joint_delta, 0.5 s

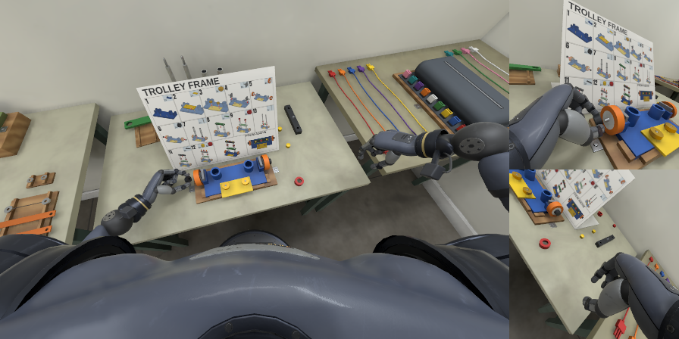R joints -33 67 29 126 82 -61 -19, 381 -350 143, 0 0 -100, 77 64 0, 17, tips 15 25 124, 15 69 125, 7 44 74, -10 40 66, -22 39 59. L joints -41 39 5 114 136 -21 -51, 361 240 47, 31 -81 -50, -94 -18 -29, 9, tips 15 -30 124, 15 -62 126, 7 -45 63, -10 -43 56, -22 -41 51. Torso joints 640. Base. Head 0 63. Camera 113 0 611, 45 0 -89, 0 -100 0

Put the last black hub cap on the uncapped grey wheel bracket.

R500501499500500500500499t499500500i500500500m500500500r500500500l500500500 L482567471546461607529491t500493498i501508498m500500500r500501501l501500500 B500500500
